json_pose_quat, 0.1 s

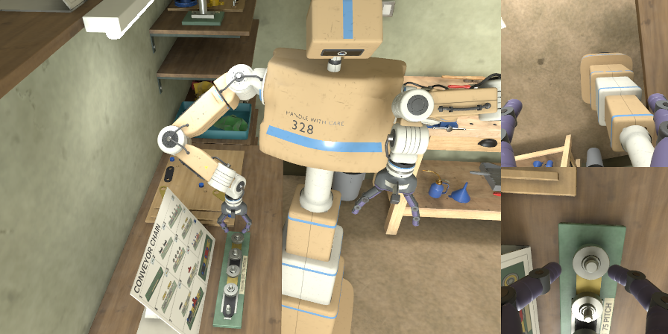R 192 -267 69, 0 0 -100, -22 97 0, 48, tips 0 -32 146, 0 32 146. L 357 201 444, 0 0 -100, 0 -100 0, 126, tips 0 75 146, 0 -74 147. Base. Camera 1121 74 1160, -75 -23 -63, -28 96 0
{"right": {"position": [0.192, -0.267, 0.069], "rotation": [0.002, 0.112, -0.994, 0.000], "gripper": 0.048, "thumb": [0.000, -0.032, 0.146], "index": [0.000, 0.032, 0.146]}, "left": {"position": [0.357, 0.201, 0.444], "rotation": [0.000, -1.000, 0.000, 0.001], "gripper": 0.126, "thumb": [0.000, 0.075, 0.146], "index": [0.000, -0.074, 0.147]}, "base": [0.000, 0.000, 0.000]}

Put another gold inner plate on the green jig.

{"right": {"position": [0.176, -0.304, 0.085], "rotation": [0.021, 0.138, -0.990, 0.005], "gripper": 0.037, "thumb": [0.000, -0.027, 0.146], "index": [0.000, 0.027, 0.146]}}
